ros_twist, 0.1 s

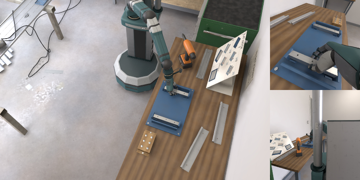R 637 494 38, -20 48 -86, 96 -9 -27, 20, tips 16 27 124, 24 61 125, 7 62 125. Base. Camera 1589 519 1542, -50 -18 -85, -29 96 -3

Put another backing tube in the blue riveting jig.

twist: {linear: {x: -0.003, y: 0.002, z: -0.009}, angular: {x: -0.03, y: -0.01, z: 0.00}}
gripper: {position: 0.005}
thumb: {thumb_x: 0.000, thumb_y: 0.000, thumb_z: 0.000}
index: {index_x: 0.000, index_y: 0.000, index_z: 0.000}
middle: {middle_x: 0.000, middle_y: 0.000, middle_z: 0.000}
cmd_vel: {linear: {x: 0.000, y: 0.000}, angular: {z: 0.00}}
